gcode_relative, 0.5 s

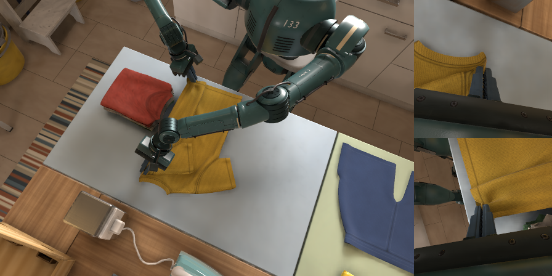R 331 -149 40, -10 33 -94, 96 28 0, 2. L 699 -38 27, 54 -13 -83, 19 -94 28, 4. Base. Camera 780 275 978, -30 -23 -93, -65 76 2

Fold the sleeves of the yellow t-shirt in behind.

T1 G91 G1 X5.1 Y-18.5 Z-3.6 A-6.1 B-1.5 C0.0 S0.0
T2 G91 G1 X2.1 Y-10.0 Z-1.5 A-0.9 B-0.4 C-0.5 S3.0
